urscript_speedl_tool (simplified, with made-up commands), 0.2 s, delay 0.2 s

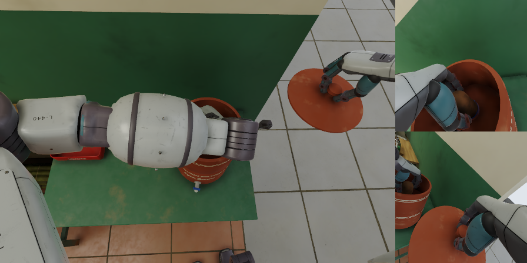R 404 497 360, -4 100 4, -66 -6 75, 19, tips 22 37 153, 30 77 154, 7 75 154. L 59 650 290, 0 100 0, 54 0 -84, 59, tips 22 -18 153, 30 -99 155, 5 -96 155. Camera 925, 4 91 42, 100 -4 0

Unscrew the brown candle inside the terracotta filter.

right: speedl(in_tool([0.000, 0.000, 0.000, 0.00, 0.00, 0.00]), a=5)
right: rq_move(247)
right: set_thumb([0.000, 0.000, 0.000])
right: set_index([0.000, 0.000, 0.000])
right: set_middle([0.000, 0.000, 0.000])
left: speedl(in_tool([-0.003, 0.001, 0.003, 0.00, -0.02, 1.83]), a=5)
left: rq_move(132)
left: set_thumb([0.000, 0.000, 0.000])
left: set_index([0.000, 0.000, 0.000])
left: set_middle([0.000, 0.000, 0.000])
